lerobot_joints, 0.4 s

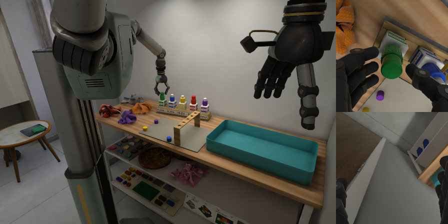R joints -26 141 25 98 -69 42 40, 515 -382 512, 0 0 -100, 0 100 0, 126, tips 0 -75 145, 23 74 147, 0 74 147, -23 74 147. L joints 25 100 -74 75 -44 20 -109, 219 756 166, -1 0 -100, 100 -7 -1, 38, tips 0 29 145, 23 -27 147, 0 -27 147, -23 -26 146. Torso joints 925. Base. Camera 289 -753 670, -2 91 -41, 100 0 -5
{"right_j1.pos": -26.4, "right_j2.pos": 141.3, "right_j3.pos": 24.8, "right_j4.pos": 98.3, "right_j5.pos": -68.8, "right_j6.pos": 41.9, "right_j7.pos": 40.0, "right_grip.pos": 100, "right_thumb_x.pos": 0.0, "right_thumb_y.pos": -75.3, "right_thumb_z.pos": 145.1, "right_index_x.pos": 23.0, "right_index_y.pos": 73.6, "right_index_z.pos": 146.7, "right_middle_x.pos": 0.0, "right_middle_y.pos": 73.6, "right_middle_z.pos": 146.7, "right_ring_x.pos": -23.0, "right_ring_y.pos": 73.6, "right_ring_z.pos": 146.7, "left_j1.pos": 25.2, "left_j2.pos": 100.1, "left_j3.pos": -74.5, "left_j4.pos": 74.9, "left_j5.pos": -44.3, "left_j6.pos": 20.4, "left_j7.pos": -109.2, "left_grip.pos": 30, "left_thumb_x.pos": 0.0, "left_thumb_y.pos": 28.9, "left_thumb_z.pos": 145.1, "left_index_x.pos": 23.0, "left_index_y.pos": -26.9, "left_index_z.pos": 146.5, "left_middle_x.pos": 0.0, "left_middle_y.pos": -27.1, "left_middle_z.pos": 146.8, "left_ring_x.pos": -23.0, "left_ring_y.pos": -26.4, "left_ring_z.pos": 146.2, "t1.pos": 925.5, "forward.pos": 0.0, "left.pos": 0.0, "turn_left.pos": 0.0}

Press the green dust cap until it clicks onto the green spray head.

{"right_j1.pos": -26.5, "right_j2.pos": 141.3, "right_j3.pos": 24.8, "right_j4.pos": 98.3, "right_j5.pos": -68.8, "right_j6.pos": 41.8, "right_j7.pos": 40.0, "right_grip.pos": 100, "right_thumb_x.pos": 0.0, "right_thumb_y.pos": -75.3, "right_thumb_z.pos": 145.1, "right_index_x.pos": 23.0, "right_index_y.pos": 73.6, "right_index_z.pos": 146.8, "right_middle_x.pos": 0.0, "right_middle_y.pos": 73.6, "right_middle_z.pos": 146.8, "right_ring_x.pos": -23.0, "right_ring_y.pos": 73.6, "right_ring_z.pos": 146.8, "left_j1.pos": 25.1, "left_j2.pos": 99.9, "left_j3.pos": -74.6, "left_j4.pos": 74.8, "left_j5.pos": -43.9, "left_j6.pos": 20.2, "left_j7.pos": -109.1, "left_grip.pos": 29, "left_thumb_x.pos": 0.0, "left_thumb_y.pos": 26.9, "left_thumb_z.pos": 145.1, "left_index_x.pos": 23.0, "left_index_y.pos": -25.5, "left_index_z.pos": 146.5, "left_middle_x.pos": 0.0, "left_middle_y.pos": -25.0, "left_middle_z.pos": 146.8, "left_ring_x.pos": -23.0, "left_ring_y.pos": -25.6, "left_ring_z.pos": 146.3, "t1.pos": 925.5, "forward.pos": -0.1, "left.pos": 0.0, "turn_left.pos": 0.0}
